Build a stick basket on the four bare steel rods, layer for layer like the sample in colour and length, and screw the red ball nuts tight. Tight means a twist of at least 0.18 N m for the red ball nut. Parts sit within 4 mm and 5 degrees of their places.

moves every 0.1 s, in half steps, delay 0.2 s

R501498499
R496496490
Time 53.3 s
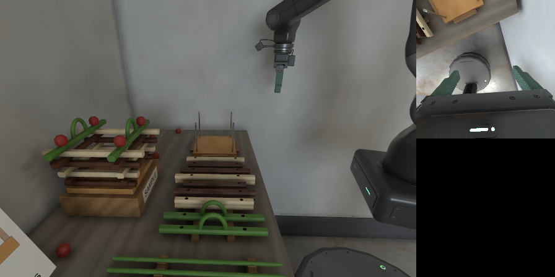C524 R569539458500600500533500594110e612429393

R490492476500498500500
R481486452500494500500
R467478426500492500500
R457474408500492500500
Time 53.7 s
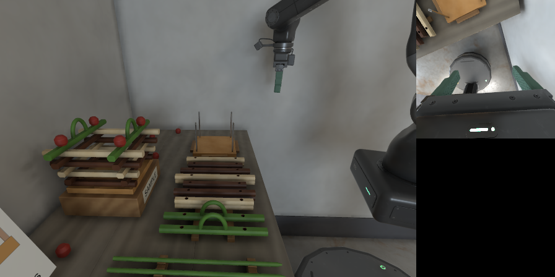C524 R567538454500600500532500595110e612429392

R451474399500490500500
R450476395500488500500
R450478395499490501500
R450478395499490501500
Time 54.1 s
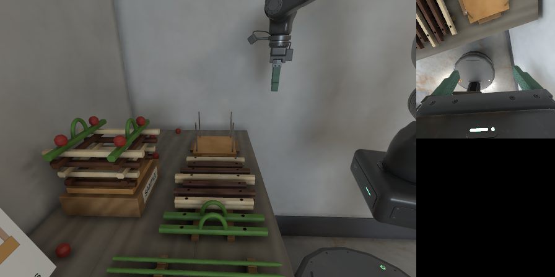C524 R557532434501600501525499597110e615426382

R448480394499488501500
R448484394499488501500
R448486394499490501500
R448488394499490501500
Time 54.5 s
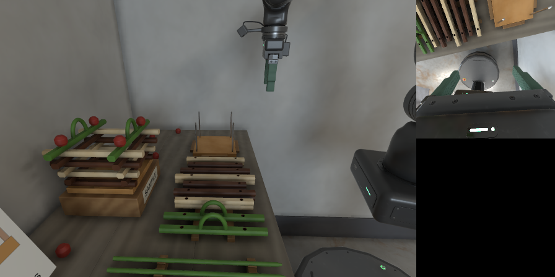C524 R546528411500600501517499599110e618425374

R448492394499490499500
R450494398499490499500
R451496402499490501500
R462496422499492501500
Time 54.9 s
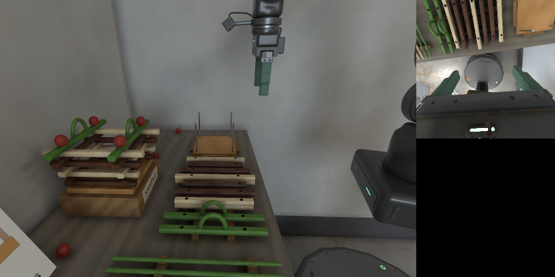C524 R534526387501600501509499600110e615425370

R475498449499494501500
R489500474
R497500491
hold
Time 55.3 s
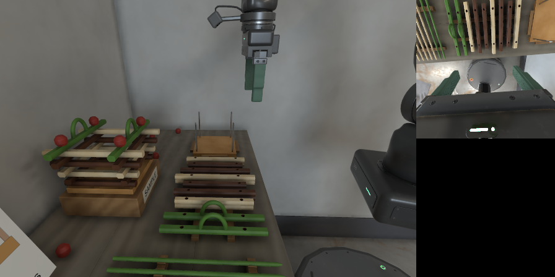C524 R527525373500600501503499600110e610426366

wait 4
R503498500
hold
R501498501
R501498501
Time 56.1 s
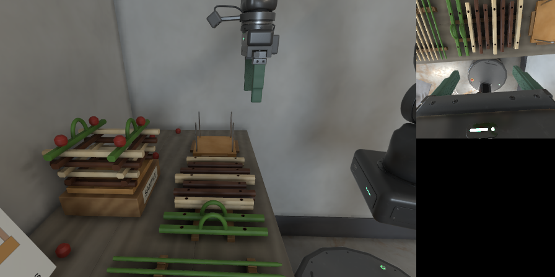C524 R526525372500600500504500600110e610427365

hold
R496500501500500503500
R484502504500500508500
R466506508500500517500
R446510511500500528500
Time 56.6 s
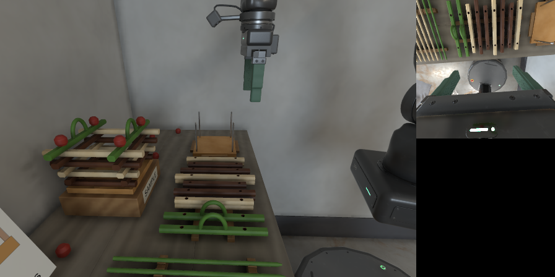C524 R525525372498600500504500600110e610427365

R429512514500500537500
R419512515501500541500
R415512516503500542500
R415512516502502545500
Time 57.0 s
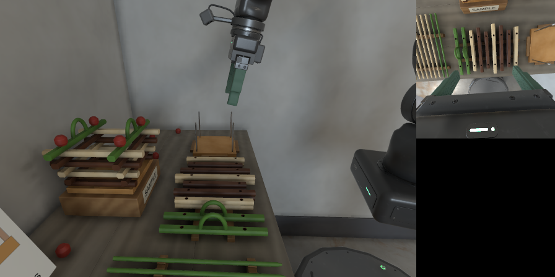C524 R512528375476597501504500600110e608427366

R421510516501502544500
R428508515500500540500
R443504511501500533500
R463502505501500521500
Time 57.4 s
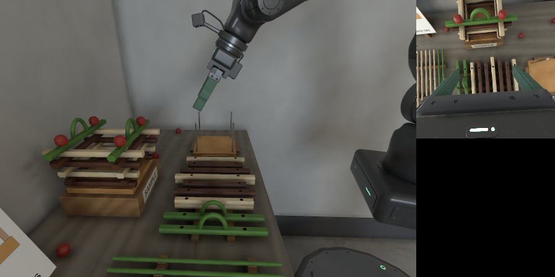C524 R494531379447585502504500600110e602429366

R482500504501500513500
R494500503
hold
hold
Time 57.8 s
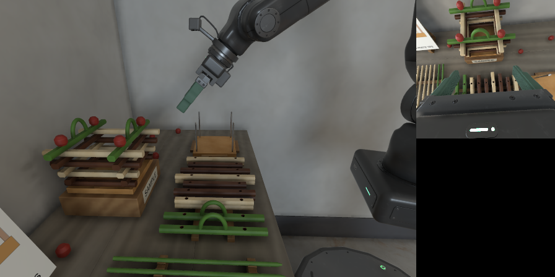C524 R486532380436577503504500600110e597431366

R504500501500500500460
R508510509499500496460
R515526519500500489460
R528552534499500476460
R539574548499500465460
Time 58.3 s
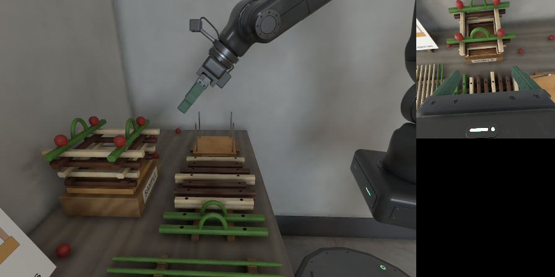C524 R487533381437578503504500600095e596431367

R543586553497500458460
R546586550499500453460
R546588550498500452500
R545588548499500453500
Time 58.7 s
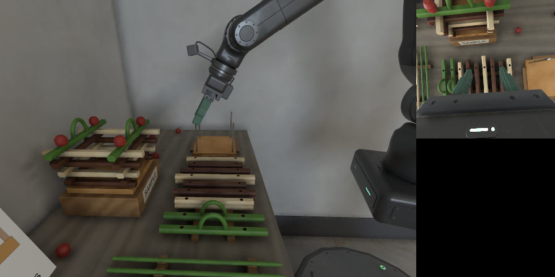C524 R494548390458591502504500600045e588435370

R541590544500500458500
R535586536500500466500
R521566521499502482500
R508542506500502494500
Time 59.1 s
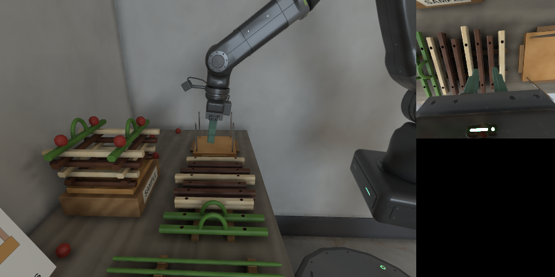C524 R504568400491600500504500600026e572445376

R503518500
R501504499
hold
hold
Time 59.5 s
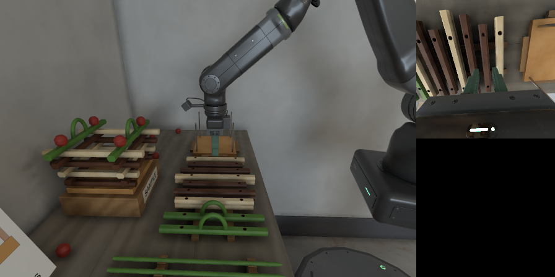C524 R506579403500600500505500600026e564452379

hold
R506498500 B501500500
R508498500 B503501500
R513498502 B506502500
R517498500 B508503500
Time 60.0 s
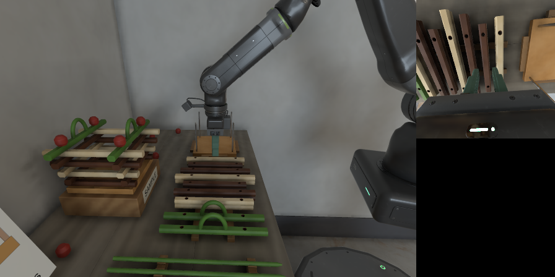C524 R507579403500600500505500600026e564452379

R521498499 B509503500
R525498497 B511503500
R527498499 B513503500
R528500500 B514504500
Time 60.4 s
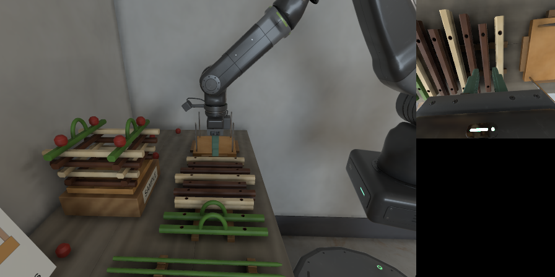C524 R507579403500600500505500600026e563450379

R531498500 B514505500
R533498499 B514505500
R531498497 B514504500
R530500499 B514504500
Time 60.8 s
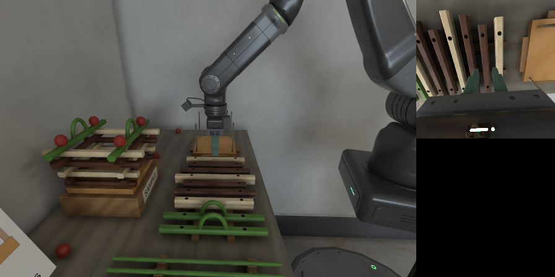C524 R506579403500600500505500600026e559448379

R530498499 B513504500
R527498499 B512504500
R524498499 B511503500
R518500499 B509502499
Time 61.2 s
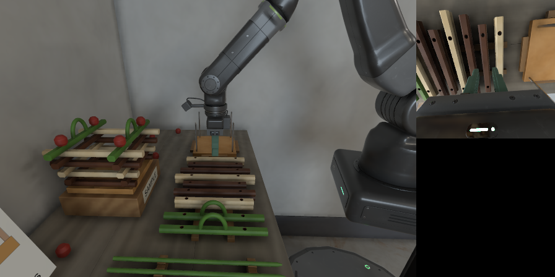C524 R507579403500600500505500600026e556445379

R514498500 B507502500
R513498499 B505502500
hold
R503500500
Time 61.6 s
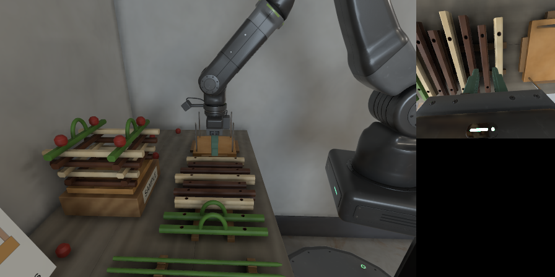C524 R506579403500600500505500600026e554444380

hold
hold
hold
R503512500
R504528499
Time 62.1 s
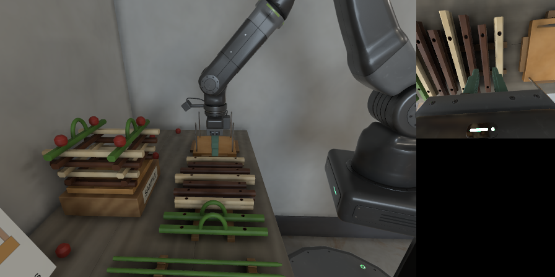C524 R506579403500600500505500600026e553444379

R503544500
R503552500500498500500
R503542500
R501526499
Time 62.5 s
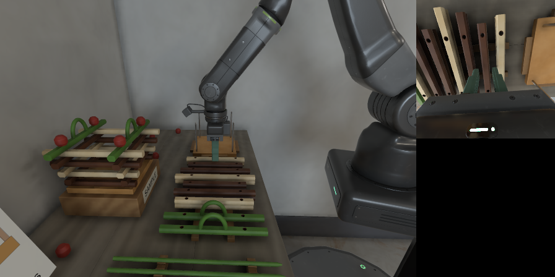C524 R507585403500600500505500600026e549447380

R501512499
hold
hold
R501498501500500500483
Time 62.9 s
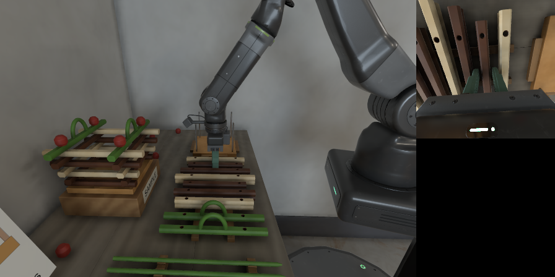C524 R507592403500600500504500600026e544451381

hold
hold
hold
hold
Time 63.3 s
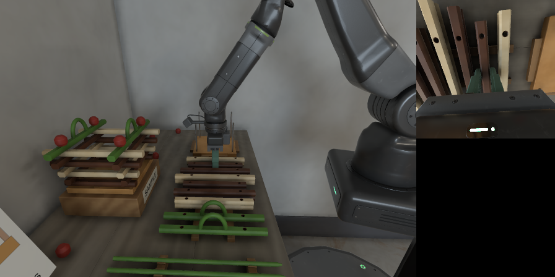C524 R507592403500600500504500600017e544451381

hold
R501482499
R501460501
R503432514
R503412534
R502408562
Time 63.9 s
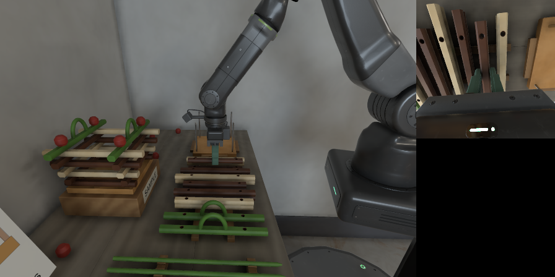C524 R507586404500600500504500600017e547449381

R504418586
R503432600
R505442608
R505452613
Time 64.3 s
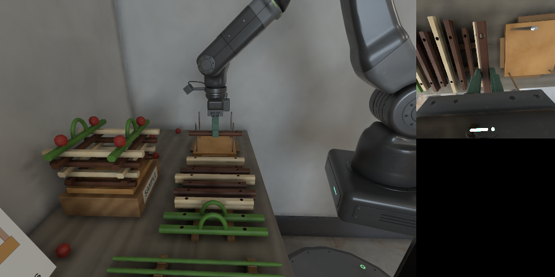C524 R507567419500600500504500600017e559440385

R503462617
R503472617
R503482617
R505498613
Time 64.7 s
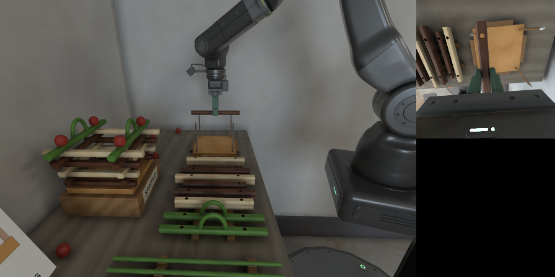C524 R508557445500600500504500600017e563441396

R503514600
R502524565
R501526530
R501516507
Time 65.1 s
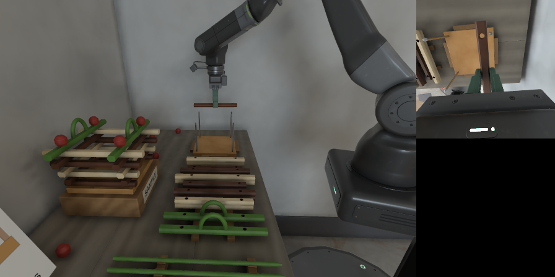C524 R509558469500600499504501600017e560447409

hold
hold
hold
hold
hold
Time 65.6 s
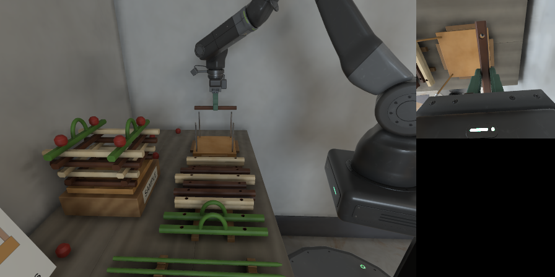C524 R509561471500600500504500600017e559450413

R501498496
R500498494
hold
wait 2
R503506500
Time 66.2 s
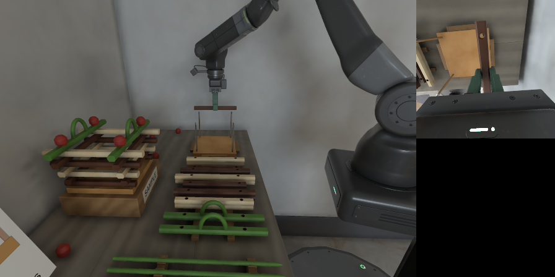C524 R508561470500600500504500600017e559450412

R503514500
R503518500
R501522499
R501538499
R500558497
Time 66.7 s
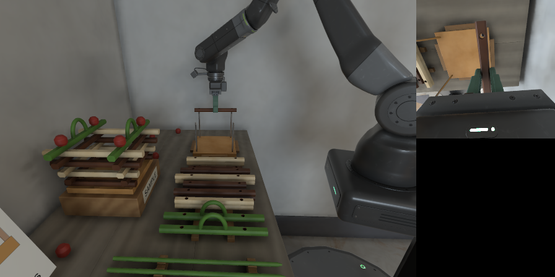C524 R509564471500600500504500600017e558451413

R500574497
R501582499
R501582499
R501574499
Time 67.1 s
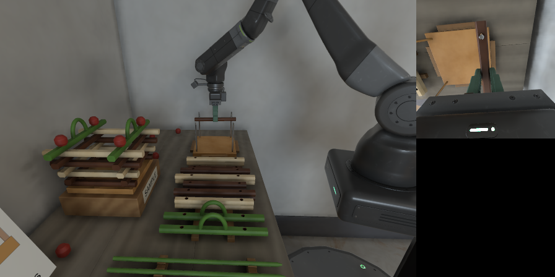C524 R508576471500600500504500600017e553457417

R501552499
R501528499
R501510499
hold
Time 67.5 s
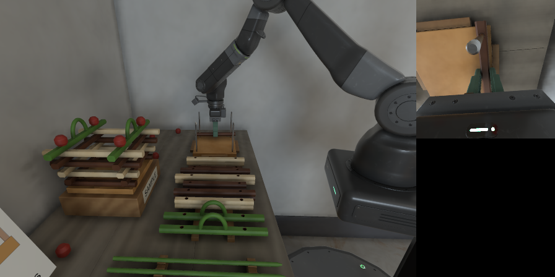C524 R509593471500600500504500600017e547466421

hold
R500498497500502500515
R500498497500502500510
hold
hold
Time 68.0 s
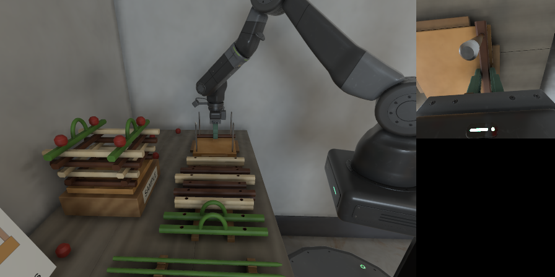C524 R509594471500600500505500600017e547466422

hold
hold
R501490499
R501474499
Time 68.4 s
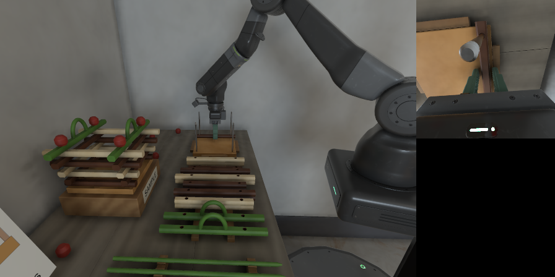C524 R508594471500600500505500600027e547466422

R502454487
R502438467
R500434438
R498442407
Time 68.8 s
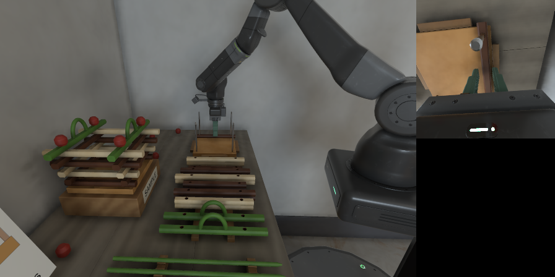C524 R508589470500600500505500600027e549463420

R498454387
R498464378
R498474378
R498482378
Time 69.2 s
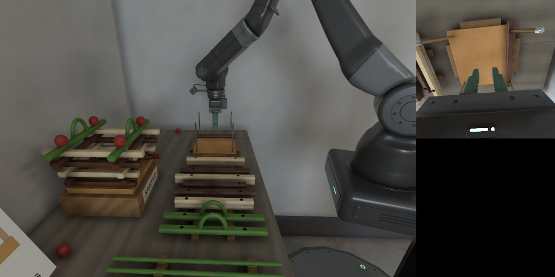C524 R508576451500600500505500600027e554450406

R498490376
R498500376
R499514388
R501532409
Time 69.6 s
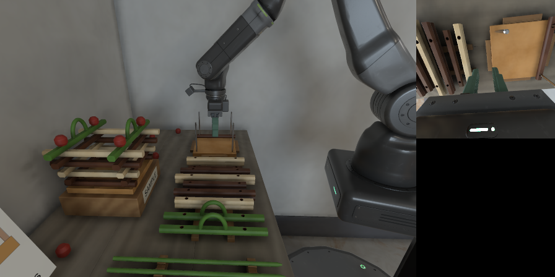C524 R507572424500600501505499600027e557443389

R500542441
R500540475
R501528496
R501512499
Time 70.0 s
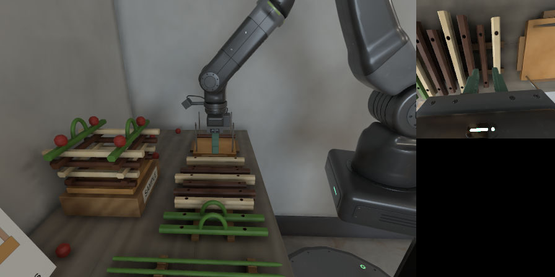C524 R507578404500600501505499600027e553444380

hold
hold
R501498501
hold
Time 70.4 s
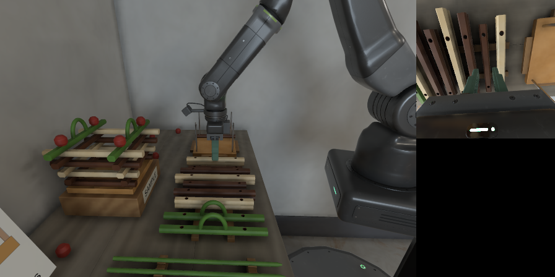C524 R507582403500600500505500600027e551446380

hold
R503500503
hold
R501498501
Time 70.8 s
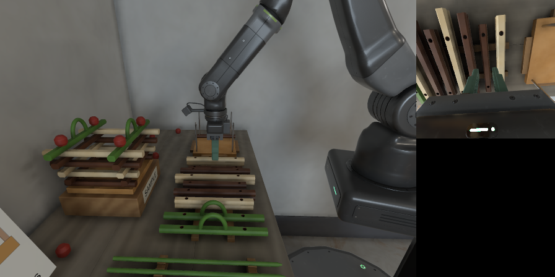C524 R507582403500600500505500600027e551445380

hold
hold
R500514500500498500500
R500528500
R500542500
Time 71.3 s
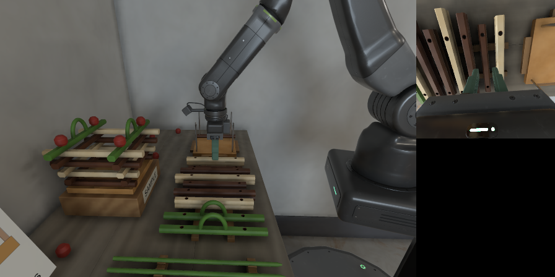C524 R507582403500600500505500600027e551446380

R503550500
R503542500
R503526500
R503512500
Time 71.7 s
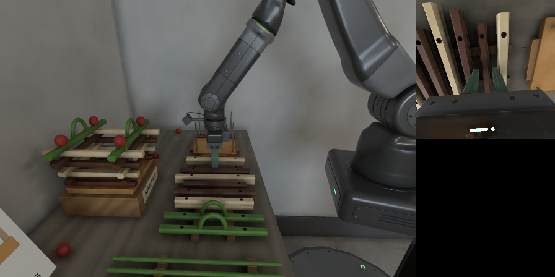C524 R506591404500600500504500600027e544451381

hold
hold
R501498499500500500483
hold
